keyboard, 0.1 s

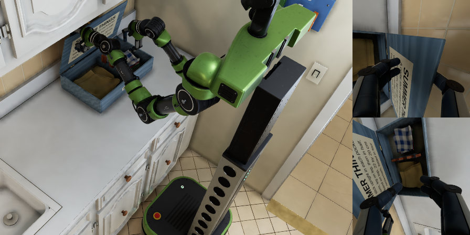R -46 1211 1437, -26 94 22, 71 34 -62, 37, tips 0 -28 145, 12 26 147, -12 26 147. L -302 1216 1416, -61 67 42, -55 -74 38, 45, tips 0 32 146, 12 -31 147, -12 -30 147. Base. Camera 1539, 12 77 63, 99 -15 0

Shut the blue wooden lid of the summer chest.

L> d6 f3 s4 x1
